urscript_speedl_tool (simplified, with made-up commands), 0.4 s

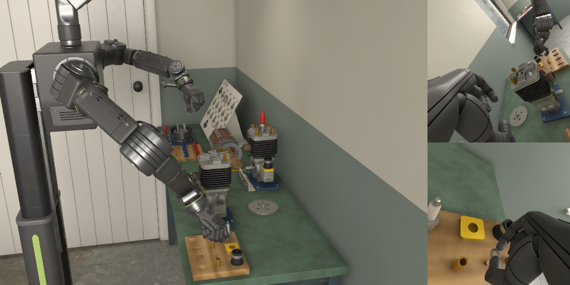R -8 715 1124, 0 100 0, 89 0 -45, 4, tips 15 26 91, 15 49 92, 5 37 56, -8 34 51, -18 34 45. L -82 463 1632, 17 95 -26, -51 31 80, 18, tips 14 -18 90, 14 -60 91, 5 -36 62, -8 -34 55, -18 -32 50. Base. Camera 776, -1 34 94, 100 2 0

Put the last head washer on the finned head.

right: speedl(in_tool([0.063, -0.039, -0.199, -0.15, 0.02, -0.28]), a=5)
right: rq_move(255)
right: set_thumb([0.000, 0.000, 0.000])
right: set_index([0.000, 0.000, 0.000])
right: set_middle([0.000, 0.000, 0.000])
right: set_ring([0.000, 0.000, 0.000])
right: set_little([0.000, 0.000, 0.000])
left: speedl(in_tool([0.000, 0.000, 0.000, 0.00, 0.00, 0.00]), a=5)
left: rq_move(197)
left: set_thumb([0.000, 0.000, 0.000])
left: set_index([0.000, 0.000, 0.000])
left: set_middle([0.000, 0.000, 0.000])
left: set_ring([0.000, 0.000, 0.000])
left: set_little([0.000, 0.000, 0.000])
set_base([0.000, 0.000, 0.000])
